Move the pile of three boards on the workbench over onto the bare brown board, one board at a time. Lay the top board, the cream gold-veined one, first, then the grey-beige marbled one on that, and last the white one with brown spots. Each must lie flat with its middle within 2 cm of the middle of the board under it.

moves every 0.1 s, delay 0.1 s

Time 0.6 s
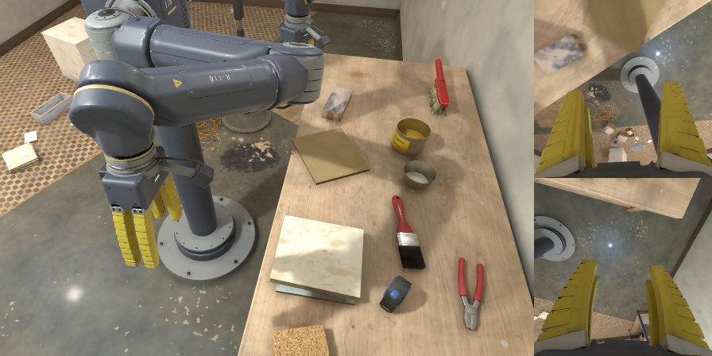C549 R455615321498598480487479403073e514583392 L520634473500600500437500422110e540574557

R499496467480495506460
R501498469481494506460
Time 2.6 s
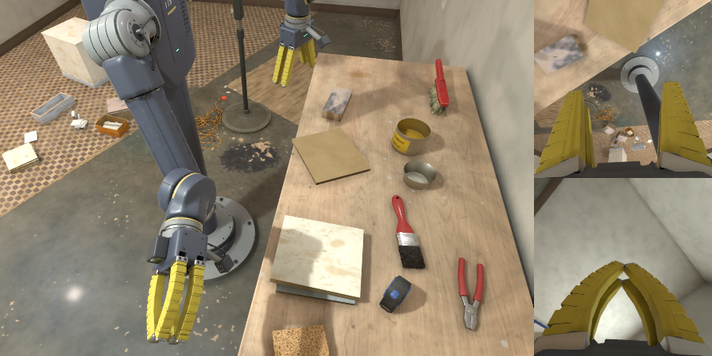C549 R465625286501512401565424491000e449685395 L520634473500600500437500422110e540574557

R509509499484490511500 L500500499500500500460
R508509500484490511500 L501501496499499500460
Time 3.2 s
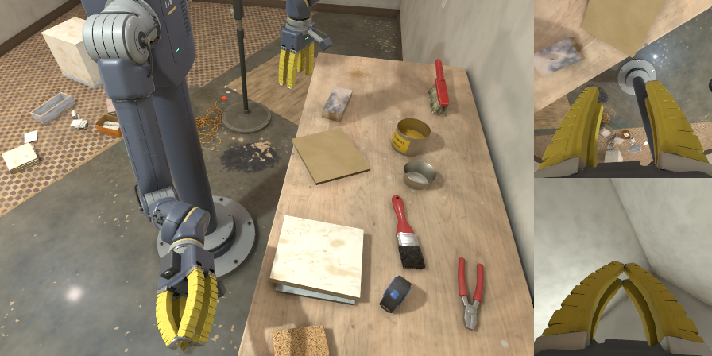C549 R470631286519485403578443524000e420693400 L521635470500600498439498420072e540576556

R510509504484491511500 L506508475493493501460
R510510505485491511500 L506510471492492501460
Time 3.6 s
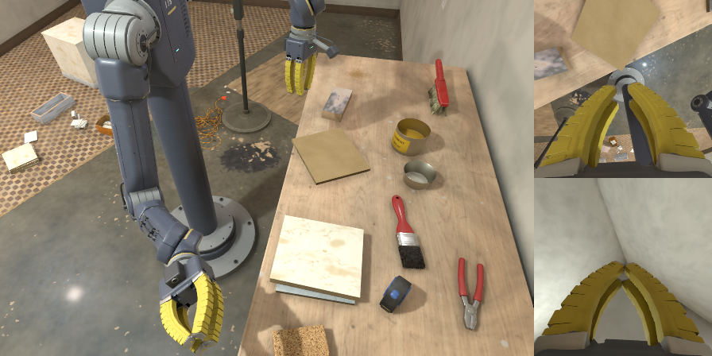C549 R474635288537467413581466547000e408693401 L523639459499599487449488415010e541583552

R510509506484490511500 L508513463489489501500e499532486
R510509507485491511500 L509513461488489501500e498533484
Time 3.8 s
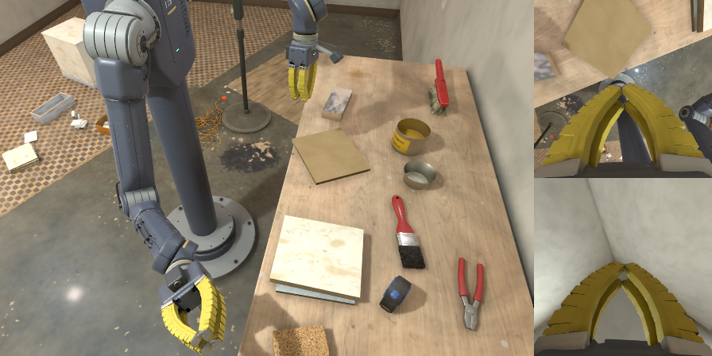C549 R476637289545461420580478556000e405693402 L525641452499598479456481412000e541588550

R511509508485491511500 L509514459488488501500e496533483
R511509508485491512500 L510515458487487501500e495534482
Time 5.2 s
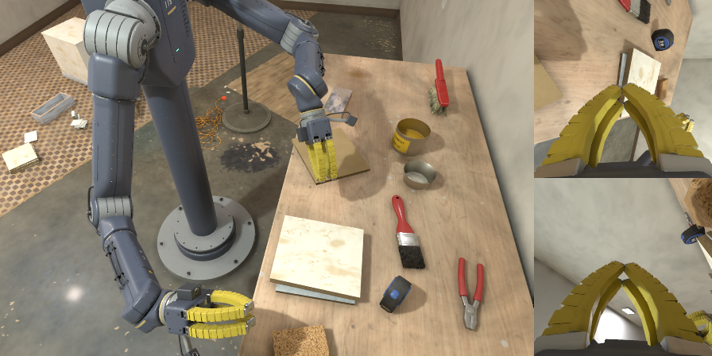C549 R492650303593468481537565566000e391685387 L538662392522571433512430430000e526628518

R511510513487493515500 L507510471491491500500e489505480
R512509513487493515500 L506509474492492500500e489503481
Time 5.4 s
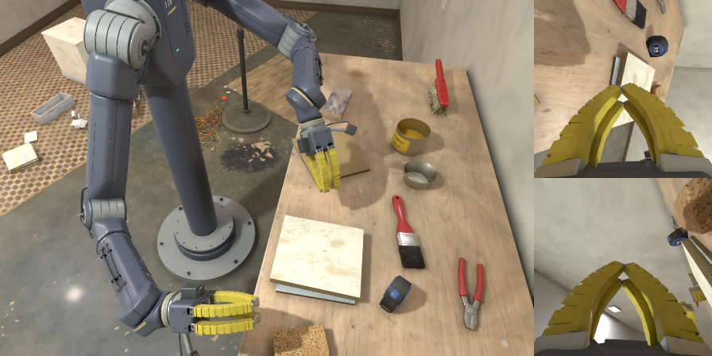C549 R495652306596475488527574561000e389682383 L540664385527566430517425436000e524629514

R512510512487493514500 L505507478493493500500e491500483
R511509512487494513500 L504506482494495500500e492501486
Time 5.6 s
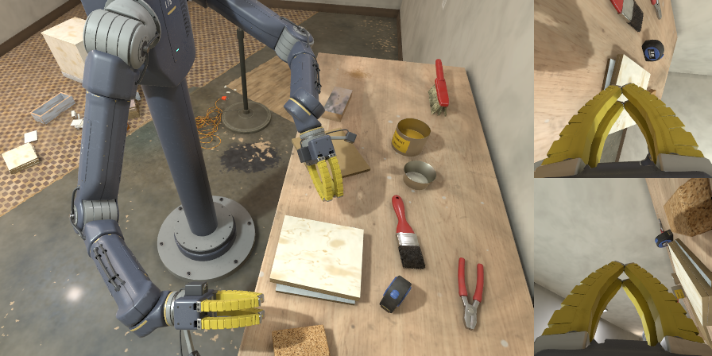C549 R496654308598483493518580557000e385678379 L541665381529564429520423440000e522630510

R509508510490495511500 L503504487495496500500
R507505508493496508500 L503503492
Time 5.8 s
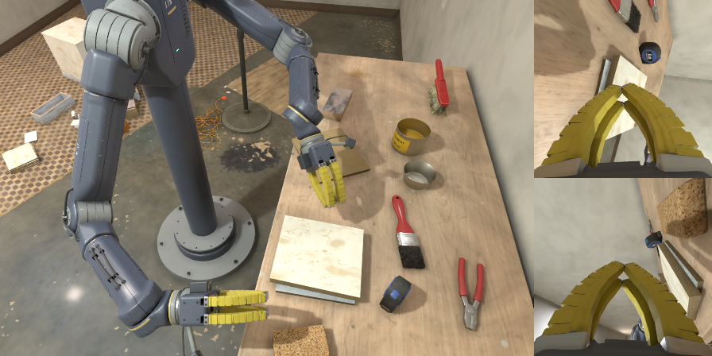C549 R499656311600493500506588548000e383675375 L542667377532560427523420445000e520630507

R504503504495498505500 L501501495499498500500
hold
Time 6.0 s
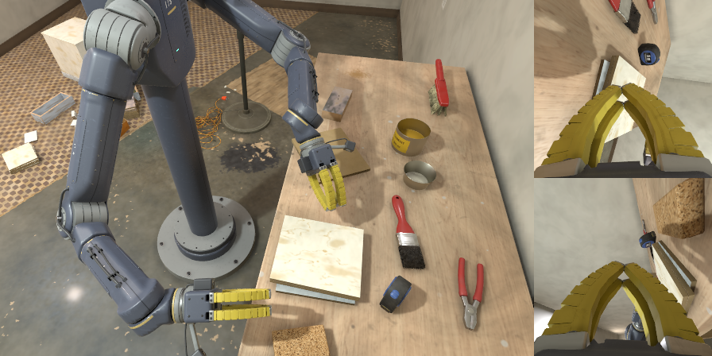C549 R501657312600498502500590544000e382672372 L542667375534559427524419446000e519631505

L500500500
hold
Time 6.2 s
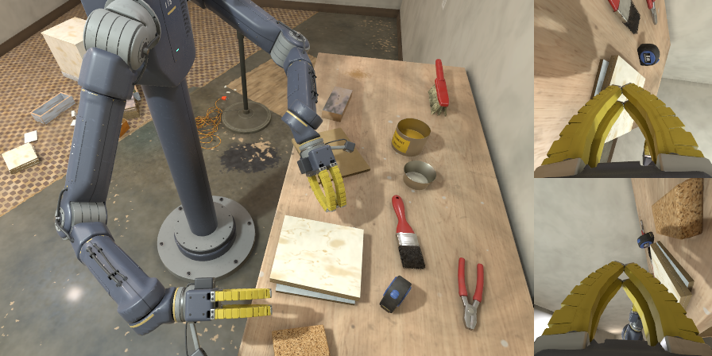C549 R501657313600499502500590543000e382672372 L542667375534559427525419446000e518631504

hold
hold
R505502502498499503500 L501501500
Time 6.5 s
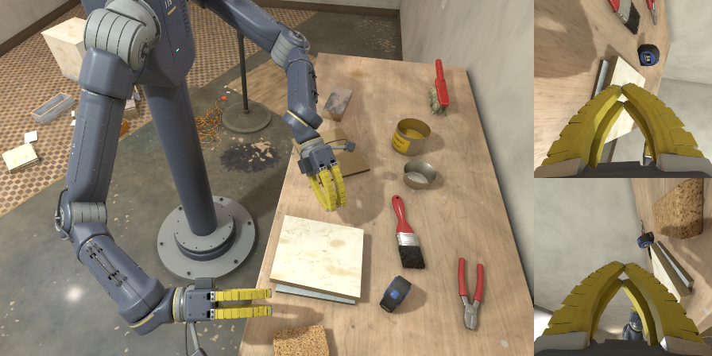C549 R501657313600499502500590543000e382671372 L542667375534559427525419446000e518631504

R509505504495498506500 L502501500
R514508506491497510500 L504502500
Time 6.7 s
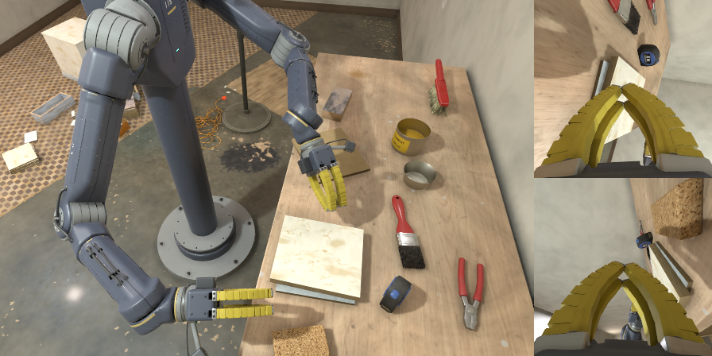C549 R502658313600502503497591541000e382671371 L542668375534559427525419446000e518631504

R517512507489496512500 L505503499
R520512508488495514500 L505504499
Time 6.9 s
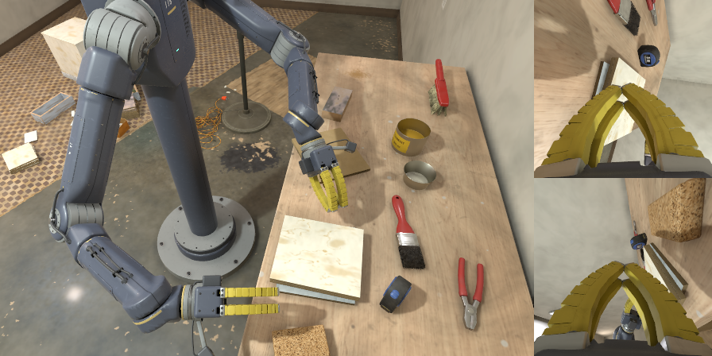C549 R505660314599510505489593535000e381668368 L543668375534559427524419446000e518631504

R520513509488495514500 L505504500
R520512509487495514500 L505503500
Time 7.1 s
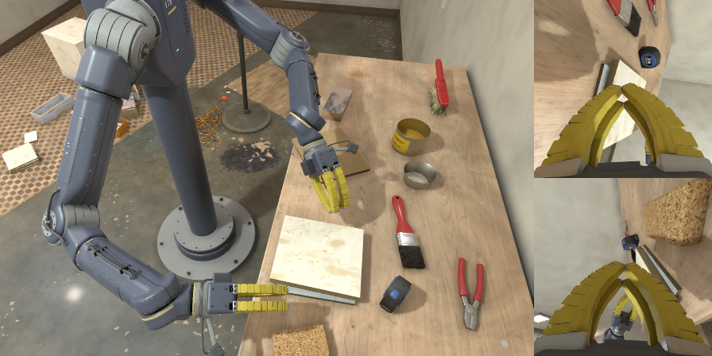C549 R509662316598520507479594526000e382664363 L544669375534559427525419446000e518631504

R519513509487495514500 L506503500
R520513508487495515500 L506504499
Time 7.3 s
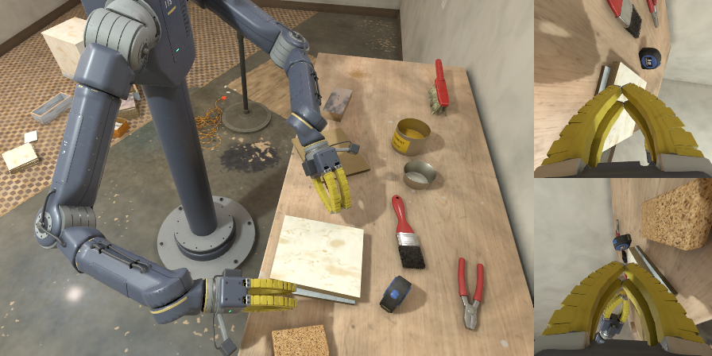C549 R513665318595530509469594517000e383659358 L545669375534559427524419446000e518631504

R519513508488496514500 L505504500
R517514507489496512500 L504507499
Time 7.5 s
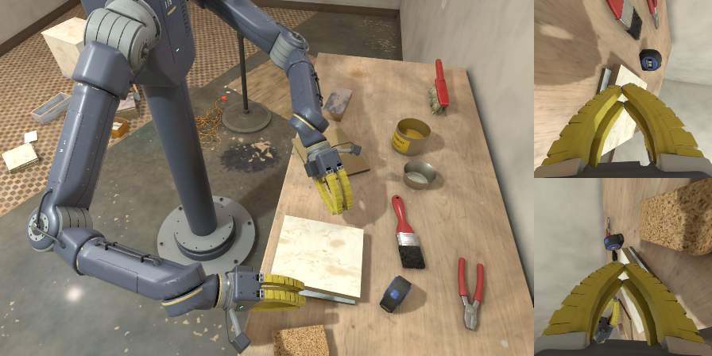C549 R517668320591540509459591507000e385653353 L547670374534559427525419446000e518631504

R513517507491497510500 L504511499
R508521506495498506500 L502517498
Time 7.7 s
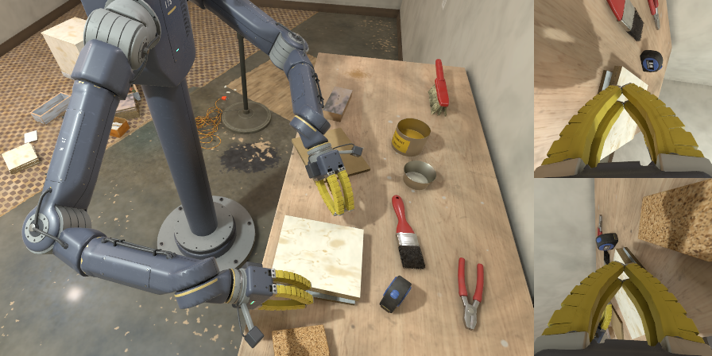C549 R521671321588548508452588499000e388648349 L548672374534559427525419446000e517632503

R504521505498499503500 L500520497
R501515505 L498514495
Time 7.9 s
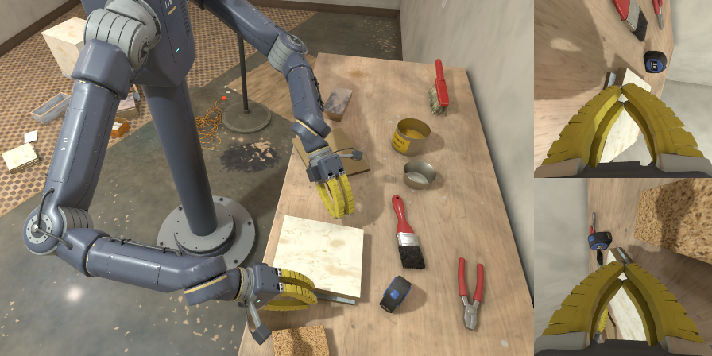C549 R522675322586551507449586496000e390646347 L548676374534559427525419446000e516633503

R501505505 L498506494
R502501506 L498500495
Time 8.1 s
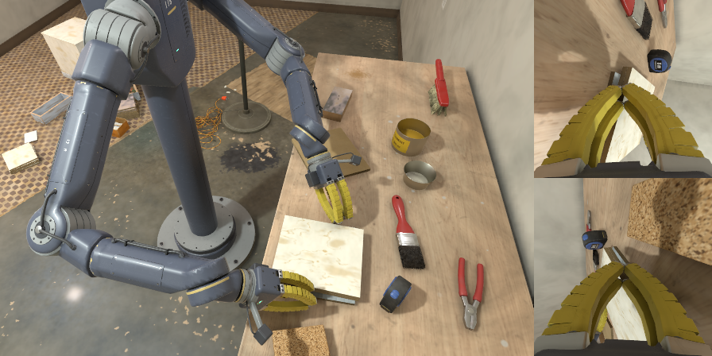C549 R522678323585552507449586496000e391648348 L547678373534559427524419446000e514635501

R502500506 L499500495
L499500496
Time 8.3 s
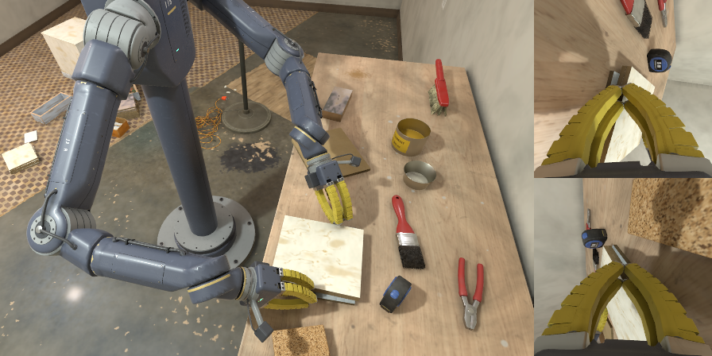C549 R523678324585552507448586496000e391648348 L547678372534559427525419446000e514635500

hold
hold
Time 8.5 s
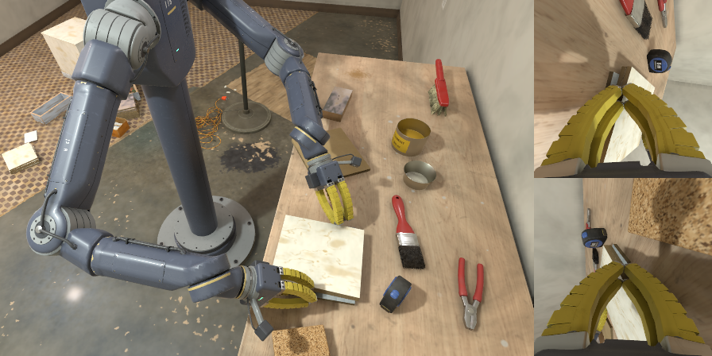C549 R523678325585552507448585495000e391648348 L548678372534559427525419446000e514635500

R501496502 L497496497
R501492502 L497492497
R501489502 L497489497
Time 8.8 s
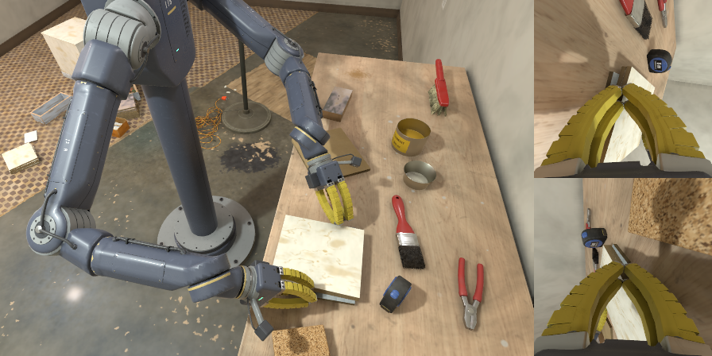C549 R523678325585552507448585495000e390648348 L548678372534559427525419446000e514634500

R501490502 L497489497
R501493502 L498492497
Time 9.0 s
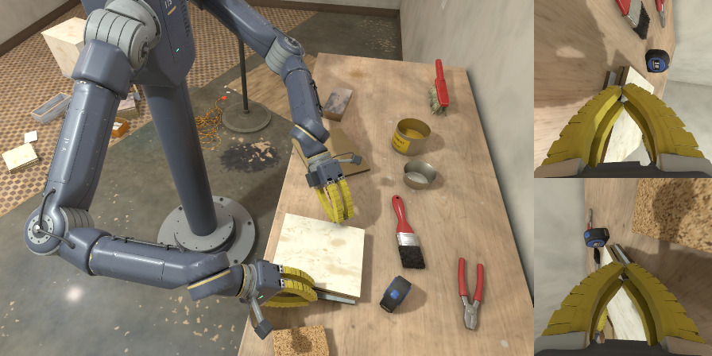C549 R523676325585552507448585495000e390647347 L548676372534559427524419446000e514633500

hold
hold
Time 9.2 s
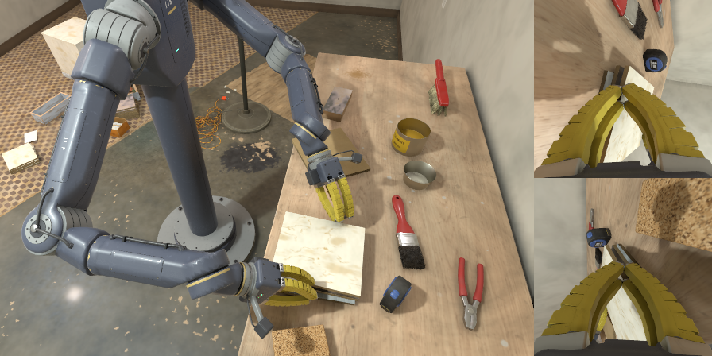C549 R523674325585552507448585495000e390646346 L548674372534559427524419446000e515633500

hold
R502495509501501499500e499503502 L501494502499501501500
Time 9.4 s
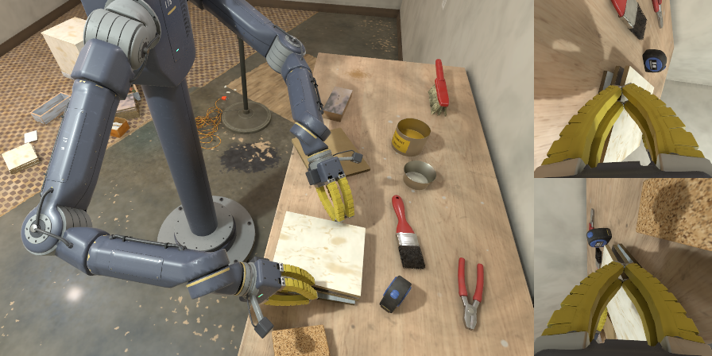C549 R523674325585552507448585495000e390645346 L548674372534559427524419446000e515632500

R503491517501503499500e497504503 L506491509499502501500
R504492531501506500500e496509507 L513491520499504500500
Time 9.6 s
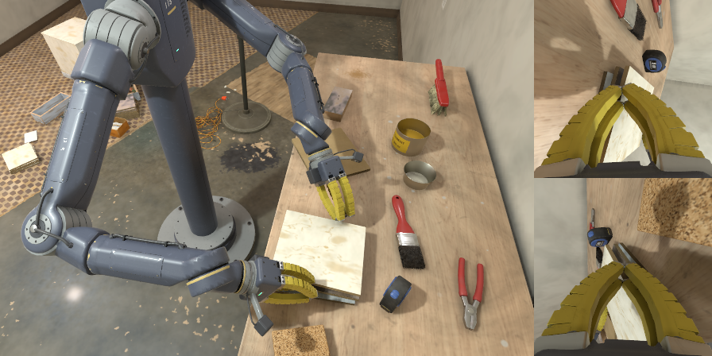C549 R523673326585552506448586496000e390646347 L549673373534559427524420446000e515632501

R505495542501508500500e498520514 L518495528499505500500
R506498551500509499500e502534523 L522497533499505500500
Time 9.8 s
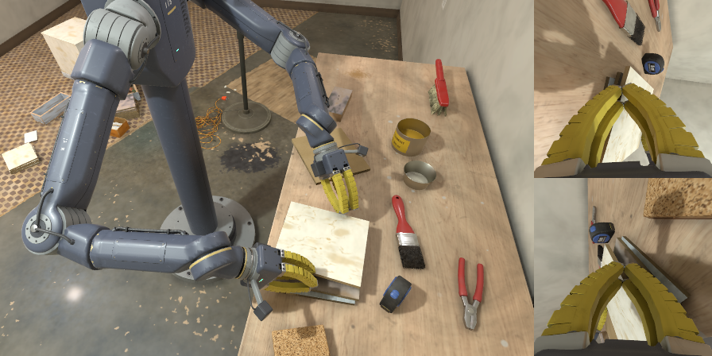C549 R523672333585552502448585498000e389647348 L552672378532559426522419445000e519631505

R506498555500509499500e508544531 L523497535499506501500
R505499556501509499500 L522498535499506501500
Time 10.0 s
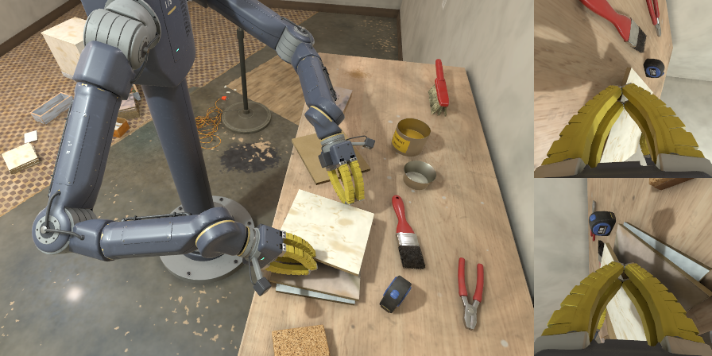C549 R524672343585552497448585501000e389653352 L557672385530559425521419445000e523631512

R505498556501509499500 L520499535499506501500
R504499555501510499500 L518499535500506500500
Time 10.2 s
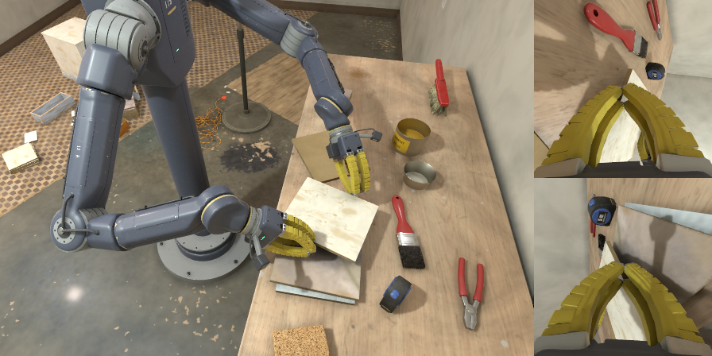C549 R525672354585552491448585504000e391662359 L562672393526559424519419444000e527630520

R504499555501510499500 L517498534500506500500
R503499556501509499500 L515499533499506501500
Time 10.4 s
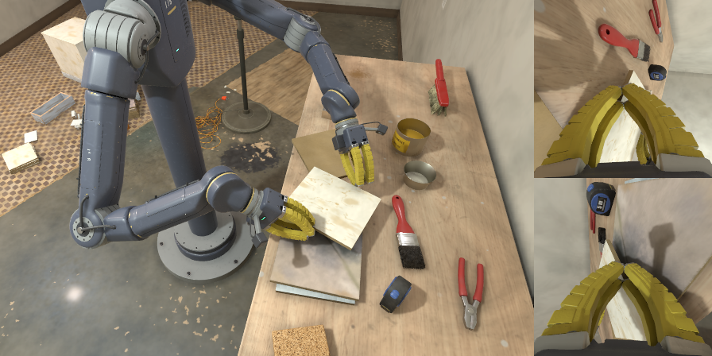C549 R525672364584552485449585508000e395671367 L566672400524559423516419443000e529629527

R503499556501509499500 L513499533499506501500
R502499556501509499500 L512498532499506501500
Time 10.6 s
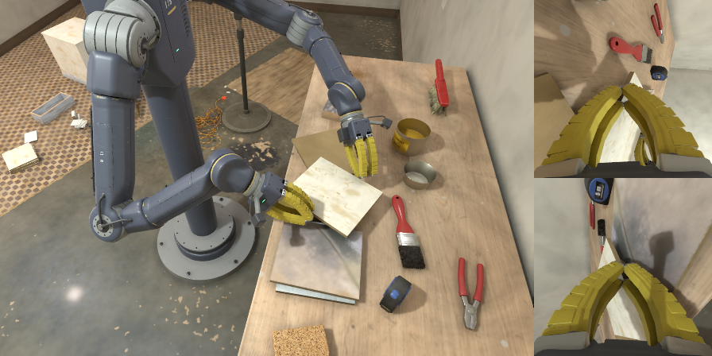C549 R526672375583552480450586511000e399680377 L569672407520559422514419443000e532627534

R502498556501509500500e530534565 L511498532500506500500e505500529
R502498555501509500500e529529568 L509499532500505501500
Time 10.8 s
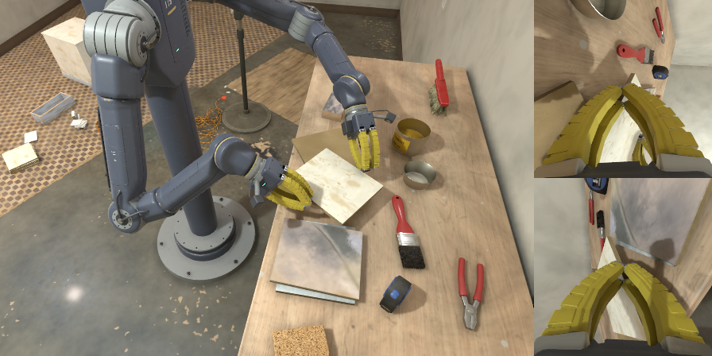C549 R526672386582551475451586514000e405688389 L572672414517559421512419443000e533626540

R502499555501509500500e526525571 L507499532500505501500
R501500556501509499500e522520574 L506498531499506501500
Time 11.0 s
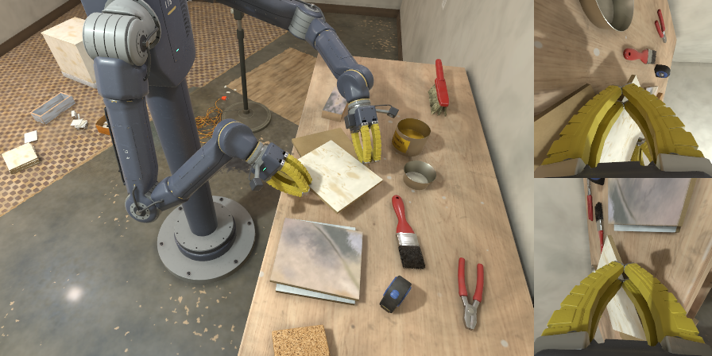C549 R526671397580552470451586517000e411694402 L574672420515559421510419442000e534627546

R501499555501509499500e518514573 L504499531499506501500
R500499555500509499500e514509571 L503499531500506501500
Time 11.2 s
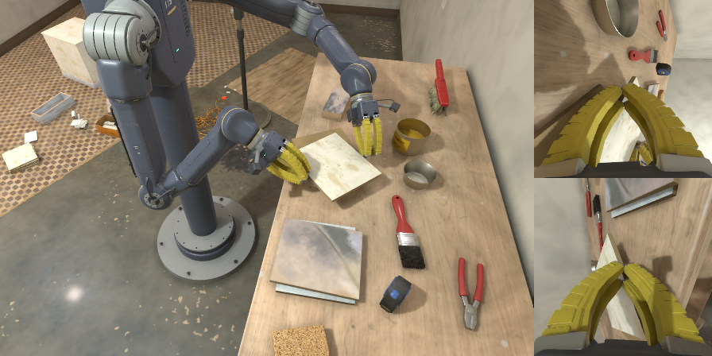C549 R526672408578552465453586520000e415698416 L576672427512559420508419442000e534627551

R500500555500508500500e510504566 L502500530500505500500
R500506550501507500500e503501554 L500504527500505501500
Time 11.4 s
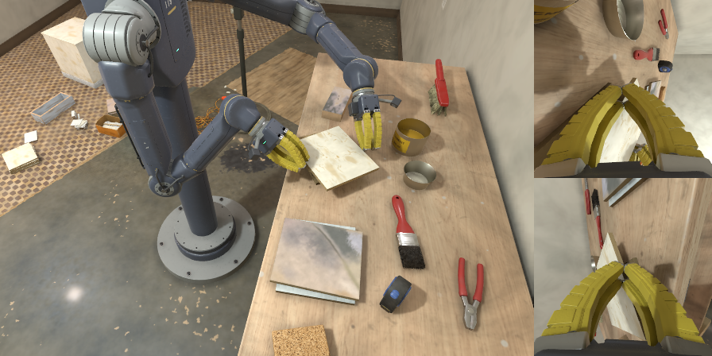C549 R525671416577551462454586522000e418700430 L577672432510559420506419441000e534627557

R500511542501507500500e497499540 L499511523500504501500
R501517528e491499522 L498516515500503501500
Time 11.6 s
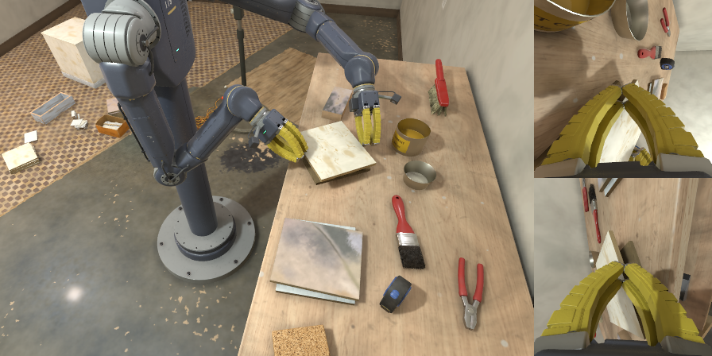C549 R525673429574552457455586525000e418700442 L578673439507559420504419441000e534628562

R501519515500502499500e487499513 L497519507
R502517505e487499508 L497516502
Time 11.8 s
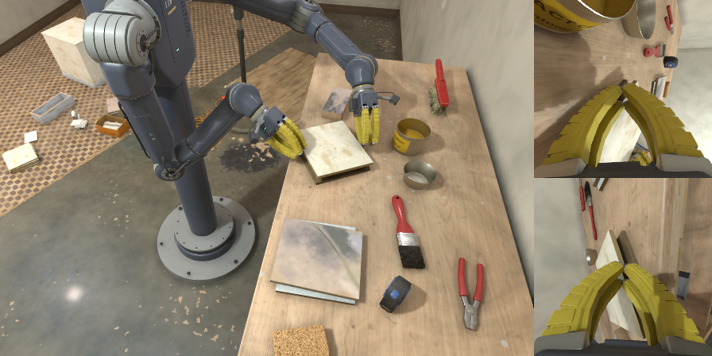C549 R525676434573552455455586526000e417700447 L578677442506559419503419441000e533630564

R502512502e491499507 L497512500
R502506501 L497506499
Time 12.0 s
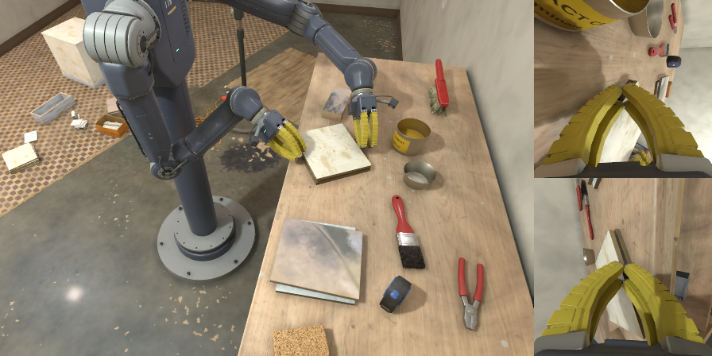C549 R525679434573551455456586526000e413700449 L578680442505559419503419441000e532632564

R501503500
L497502499500501501500
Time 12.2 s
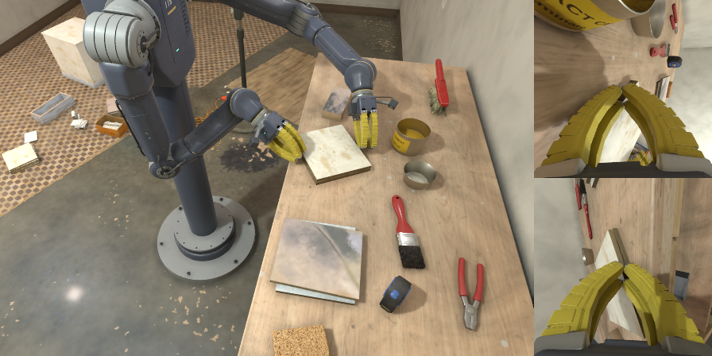C549 R525680434573551455456586526000e412700450 L578680442505559419503419441000e532633564

hold
hold
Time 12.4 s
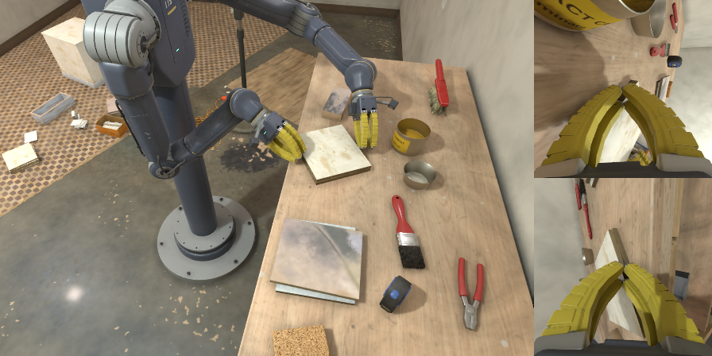C549 R525681434573551455456586526000e412700449 L578680442505559419503419441000e532633564

R497500499 L502501500
R493497497 L506499501
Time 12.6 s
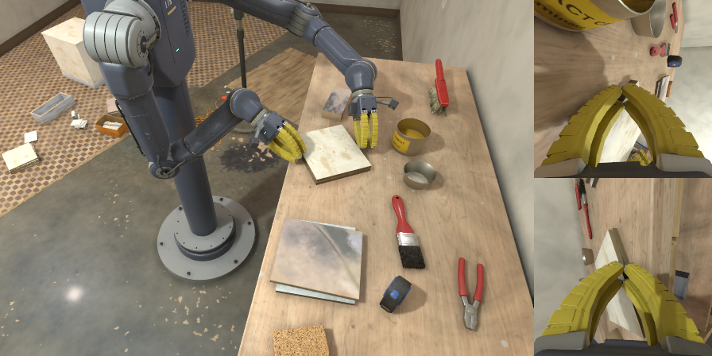C549 R525681434573551455456586526000e412700449 L578680442505559419503419441000e532633564

R493487497 L506487501
R497476495e515499511 L502475498500499500500
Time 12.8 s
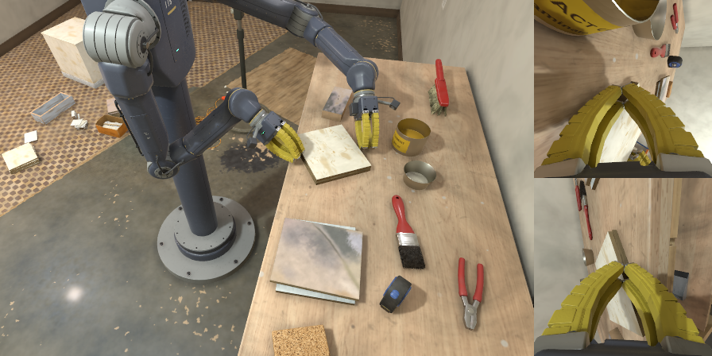C549 R523680434573551455456586527000e411700449 L579681442504559419503419441000e532633563

R500470483501499501500e524499505 L496469490501497500500
R500472467501498502500e527500494 L491472480502495500500
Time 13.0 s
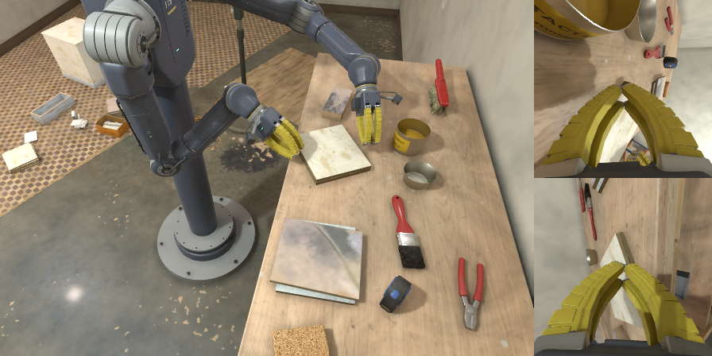C549 R523674433573551455456586527000e413700452 L579674442505559419504419441000e533630564

R500482454501496502500e522501478 L487481471502493500500
R500494448501495503500e513502465 L485493468502491501500
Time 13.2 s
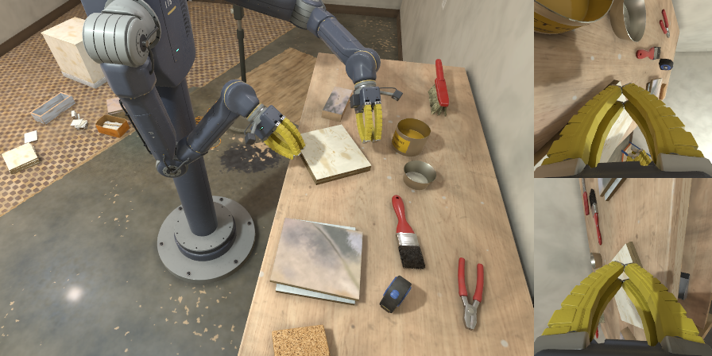C549 R523669425573553457454585527000e418700451 L577669437508560421506420440000e535625562

R500500444501495503500e507501456 L484500466503490501500
R499500444501495503500e505499452 L484500466503491501500
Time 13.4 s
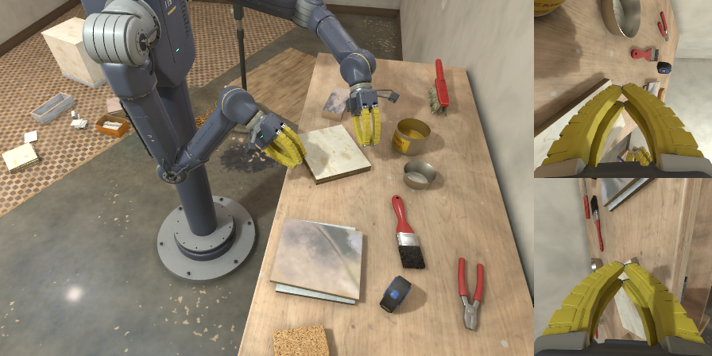C549 R523668414574555461451584526000e421700444 L574668430513562422511421439000e536622558

R499499445501495502500e501497448 L484500466503491501500
R499500445501494502500e497494444 L485501467502491501500
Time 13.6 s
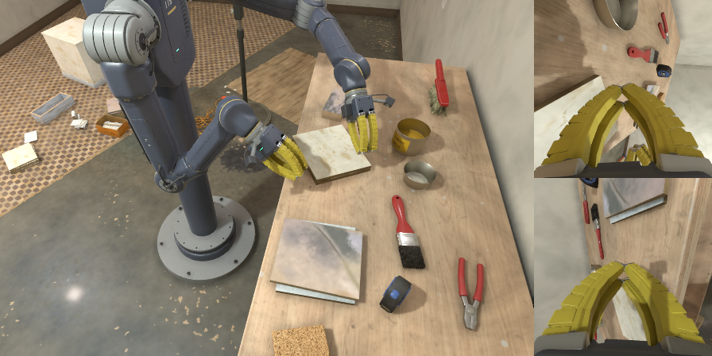C549 R522668402574556464449583524000e423700434 L571668423517563425515423438000e536621552

R500500445501493501500e491491440 L485500466502492500500
R500500445501493501500e485487437 L485501467501493500500
